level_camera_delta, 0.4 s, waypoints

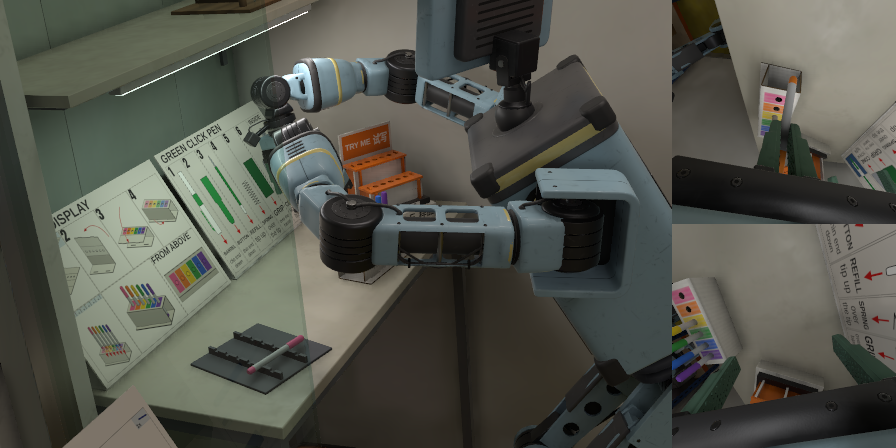R -146 679 1938, 20 97 -13, -81 24 53, 110. L -67 675 1728, 26 87 42, -83 -2 55, 10. Base. Camera 824, -4 37 93, 99 10 0

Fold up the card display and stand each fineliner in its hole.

R500500500 L539494545524499479497 B500500500
